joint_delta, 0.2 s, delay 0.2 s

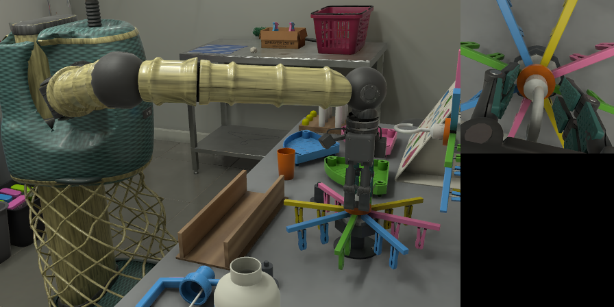R joints 112 44 62 69 108 85 -158, 906 -438 120, 0 -1 -100, 4 100 -1, 59. Torso joints 534. Camera 966 -1465 615, -30 88 -36, 95 30 -5

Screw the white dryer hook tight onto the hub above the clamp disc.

R500500500499501501498442
